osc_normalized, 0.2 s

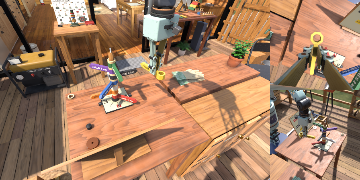R 805 -178 260, -1 -1 -100, -26 97 -1, 13. Base. Camera 350 144 617, 66 -32 -68, -41 -91 3

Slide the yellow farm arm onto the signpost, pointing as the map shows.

[0.177, 0.187, 0.247, -0.008, -0.004, -0.341, 1.00, 0.000, 0.000, 0.000]
